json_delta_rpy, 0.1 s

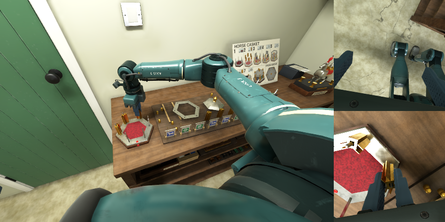R 540 -128 76, 0 -1 -100, 77 -64 0, 16. L 304 263 233, 1 0 -100, 0 -100 0, 110. Base. Head -29 43. Camera 101 -41 485, 63 -36 -69, -49 -87 0

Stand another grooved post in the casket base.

{"right": {"position": {"x": 0.0, "y": 0.0, "z": -2.1}, "grip": 0.00}}
